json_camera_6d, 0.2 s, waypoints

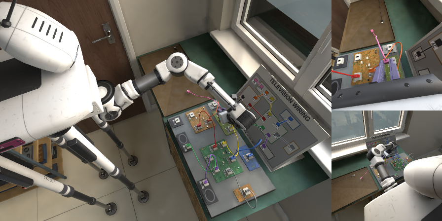R 286 1 1030, -17 -17 97, 93 -36 10, 14. Base. Camera 1006, -11 -54 -83
{"arm": {"position": [0.286, 0.001, 1.030], "rotation": [-0.330, -0.918, -0.220, 0.929, -0.357, 0.098], "gripper": 0.014}, "base": [0.000, 0.000, 0.000]}

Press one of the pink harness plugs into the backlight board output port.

{"arm": {"position": [0.286, 0.001, 1.030], "rotation": [-0.329, -0.919, -0.219, 0.929, -0.357, 0.099], "gripper": 0.000}, "base": [0.000, 0.000, 0.000]}
